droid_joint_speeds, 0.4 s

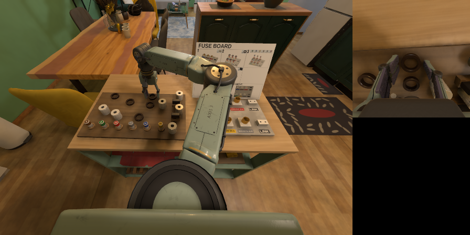R joints 28 100 -93 87 -80 87 -117, 775 156 35, 0 0 -100, -9 -100 0, 60. Torso joints 596. Base. Head 1 53. Camera 230 1 537, 60 1 -80, 1 -100 0

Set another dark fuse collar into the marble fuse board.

[0.00, 0.00, 0.00, 0.00, 0.00, 0.00, 0.00, 0.65, 0.000, 0.000, 0.000, 0.000, 0.00, 0.00]
